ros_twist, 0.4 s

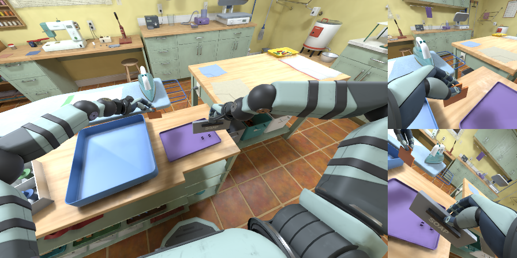R 500 -195 1000, 14 17 -98, 99 -7 13, 7, tips 12 34 104, 18 54 107, 3 54 106, -8 34 55. L 657 62 984, -8 -74 -67, -100 9 2, 0, tips 13 -35 104, 18 -48 105, 3 -48 104, -8 -34 56. Base. Head -14 49. Camera 131 -19 1407, 63 -16 -76, -24 -97 0

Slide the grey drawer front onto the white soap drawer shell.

right_twist: {linear: {x: 0.000, y: -0.005, z: -0.001}, angular: {x: 0.01, y: 0.00, z: -0.06}}
right_gripper: {position: 0.000}
right_thumb: {thumb_x: 0.000, thumb_y: 0.000, thumb_z: 0.000}
right_index: {index_x: 0.000, index_y: 0.000, index_z: 0.000}
right_middle: {middle_x: 0.000, middle_y: 0.000, middle_z: 0.000}
right_ring: {ring_x: 0.000, ring_y: 0.000, ring_z: 0.000}
left_twist: {linear: {x: 0.000, y: 0.000, z: 0.000}, angular: {x: 0.00, y: 0.00, z: 0.00}}
left_gripper: {position: 0.000}
left_thumb: {thumb_x: 0.000, thumb_y: 0.000, thumb_z: 0.000}
left_index: {index_x: 0.000, index_y: 0.000, index_z: 0.000}
left_middle: {middle_x: 0.000, middle_y: 0.000, middle_z: 0.000}
left_ring: {ring_x: 0.000, ring_y: 0.000, ring_z: 0.000}
cmd_vel: {linear: {x: 0.000, y: 0.000}, angular: {z: 0.000}}
head: {pan: 0.00, tilt: 0.00}
